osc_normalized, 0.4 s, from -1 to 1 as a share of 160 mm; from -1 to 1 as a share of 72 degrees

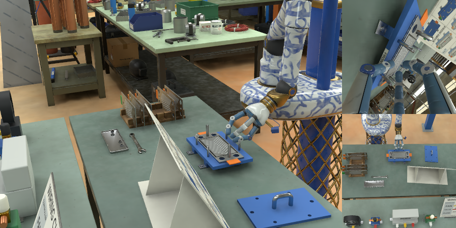R 401 274 68, 84 2 -54, 54 -3 84, 21, tips 0 -20 146, 15 9 146, -16 9 146. Base. Camera 1025 1493 703, -29 -88 -37, -94 33 -5

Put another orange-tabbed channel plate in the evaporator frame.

[-0.028, 0.003, 0.290, 0.000, 0.000, 0.000, 0.66, 0.000, 0.000, 0.000, 0.000, 0.000, 0.000, -0.006, 0.002, 0.000, 0.000, 0.000, 0.000]
